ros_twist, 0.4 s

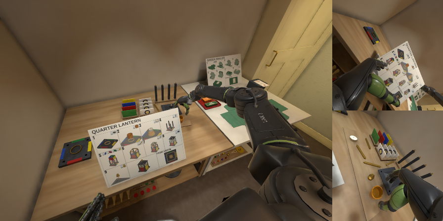R 617 -421 107, 0 1 -100, 90 44 0, 65, tips 15 7 124, 24 86 126, 6 87 125, -10 40 66, -21 39 60. L 273 98 151, 42 -90 8, -88 -39 26, 96, tips 15 12 123, 21 -106 124, 4 -106 125, -13 -107 122, -28 -104 102. Base. Camera 96 -40 680, 67 -34 -67, -45 -89 0

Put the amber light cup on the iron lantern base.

right_twist: {linear: {x: 0.000, y: -0.010, z: -0.065}, angular: {x: 0.00, y: 0.00, z: 0.00}}
right_gripper: {position: 0.065}
right_thumb: {thumb_x: 0.000, thumb_y: 0.000, thumb_z: 0.000}
right_index: {index_x: 0.000, index_y: 0.000, index_z: 0.000}
right_middle: {middle_x: 0.000, middle_y: 0.000, middle_z: 0.000}
right_ring: {ring_x: 0.000, ring_y: 0.000, ring_z: 0.000}
right_little: {little_x: 0.000, little_y: 0.000, little_z: 0.000}
left_twist: {linear: {x: 0.000, y: 0.000, z: 0.000}, angular: {x: 0.00, y: 0.00, z: 0.00}}
left_gripper: {position: 0.096}
left_thumb: {thumb_x: 0.000, thumb_y: 0.000, thumb_z: 0.000}
left_index: {index_x: 0.000, index_y: 0.000, index_z: 0.000}
left_middle: {middle_x: 0.000, middle_y: 0.000, middle_z: 0.000}
left_ring: {ring_x: 0.000, ring_y: 0.000, ring_z: 0.000}
left_little: {little_x: 0.000, little_y: 0.000, little_z: 0.000}
cmd_vel: {linear: {x: 0.000, y: 0.000}, angular: {z: 0.000}}
